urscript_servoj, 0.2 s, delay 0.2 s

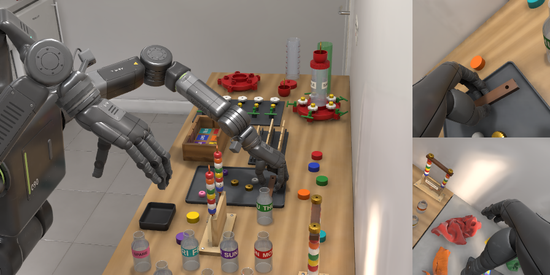R joints 134 58 -78 98 -87 103 -140, 436 -302 432, 0 0 -100, 100 0 0, 96, tips 15 -12 123, 21 106 124, 4 106 125, -13 107 122, -28 104 102. L joints 104 54 -119 86 68 -38 48, 603 338 19, 0 0 -100, -100 1 0, 13, tips 14 -32 124, 24 -60 126, 6 -60 125, -10 -42 56, -22 -42 51. Torso joints 234. Base. Camera 745 -1081 914, -20 87 -46, 98 20 -5
servoj([2.3327, 1.0208, -1.3531, 1.7186, -1.5264, 1.8017, -2.4391]) # right
rq_move(0) # right
set_thumb([0.015, -0.012, 0.123]) # right
set_index([0.021, 0.106, 0.124]) # right
set_middle([0.004, 0.106, 0.125]) # right
set_ring([-0.013, 0.107, 0.122]) # right
set_little([-0.028, 0.104, 0.102]) # right
servoj([1.8075, 0.9375, -2.0843, 1.5060, 1.1868, -0.6644, 0.8352]) # left
rq_move(220) # left
set_thumb([0.014, -0.032, 0.124]) # left
set_index([0.024, -0.060, 0.126]) # left
set_middle([0.006, -0.060, 0.125]) # left
set_ring([-0.010, -0.042, 0.056]) # left
set_little([-0.022, -0.042, 0.051]) # left
set_torso([0.234])
set_base([0.000, 0.000, 0.0000])

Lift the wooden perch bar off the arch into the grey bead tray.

servoj([1.8083, 0.9349, -2.0833, 1.5062, 1.1862, -0.6669, 0.8380]) # left
rq_move(255) # left
set_thumb([0.016, -0.045, 0.121]) # left
set_index([0.022, -0.051, 0.123]) # left
set_middle([0.006, -0.055, 0.123]) # left
set_little([-0.021, -0.042, 0.051]) # left
set_base([0.000, 0.000, -0.0001])
